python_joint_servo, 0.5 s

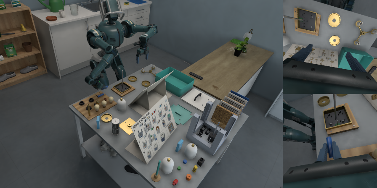R joints 95 5 127 93 -98 -98 -2, 362 -361 80, 0 71 -70, 100 0 -1, 17. L joints 105 10 -92 78 -76 94 -112, 477 -7 284, 0 0 -100, 0 100 0, 110. Torso joints 366. Base. Camera 1523 -1225 1193, -50 59 -63, 72 68 8
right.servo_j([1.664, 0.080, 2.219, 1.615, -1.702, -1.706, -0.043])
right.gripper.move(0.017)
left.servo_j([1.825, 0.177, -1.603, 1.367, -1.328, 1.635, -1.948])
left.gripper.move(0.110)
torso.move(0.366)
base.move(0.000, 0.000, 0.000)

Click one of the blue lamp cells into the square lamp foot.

right.servo_j([1.733, -0.167, 2.342, 1.650, -1.575, -1.608, 0.154])
right.gripper.move(0.000)
left.servo_j([1.827, 0.177, -1.601, 1.366, -1.327, 1.636, -1.949])
torso.move(0.365)
